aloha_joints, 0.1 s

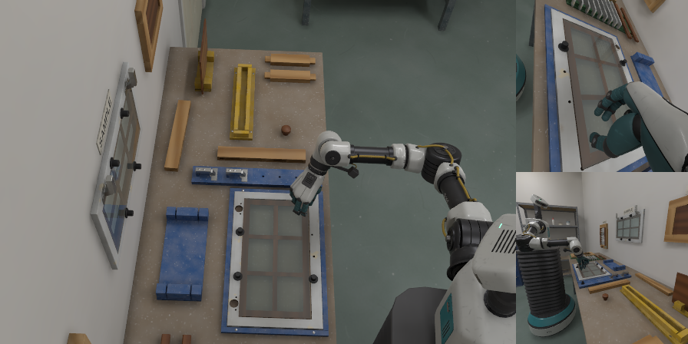R joints 1 69 96 100 -70 -59, 400 -446 79, 0 0 -100, 51 86 0, 26, tips 15 26 124, 24 67 125, 6 67 125, -10 40 66, -21 39 59. Torso joints 328. Base. Camera 467 537 1657, 5 -57 -82, -99 -13 3
[0.023, 1.196, 1.677, 1.739, -1.219, -1.038, 0.27, 0.015, 0.026, 0.124, 0.024, 0.067, 0.125, 0.006, 0.067, 0.125, -0.010, 0.040, 0.066, -0.021, 0.039, 0.059, 0.328, 0.000, 0.000, 0.000]

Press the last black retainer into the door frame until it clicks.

[0.122, 1.181, 1.457, 1.758, -1.327, -1.177, 0.27, 0.015, 0.026, 0.124, 0.024, 0.067, 0.125, 0.006, 0.067, 0.125, -0.010, 0.040, 0.066, -0.021, 0.039, 0.060, 0.328, 0.000, 0.000, 0.000]
